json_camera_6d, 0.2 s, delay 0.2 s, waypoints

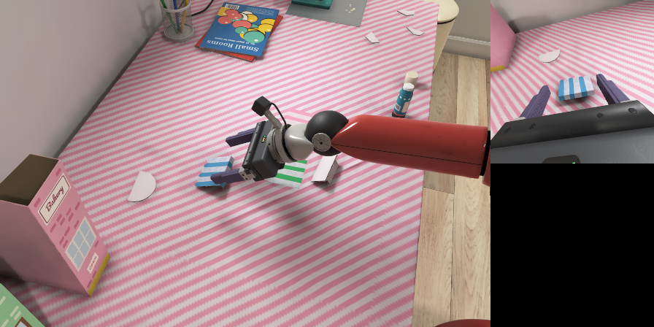R -38 -9 866, -80 19 57, 26 -75 61, 89. Camera 722, -1 -64 -77
{"arm": {"position": [-0.038, -0.009, 0.866], "rotation": [-0.543, -0.638, -0.546, 0.262, -0.746, 0.612], "gripper": 0.089}}

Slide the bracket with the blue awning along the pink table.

{"arm": {"position": [-0.051, 0.009, 0.894], "rotation": [-0.539, -0.640, -0.547, 0.260, -0.744, 0.615], "gripper": 0.089}}
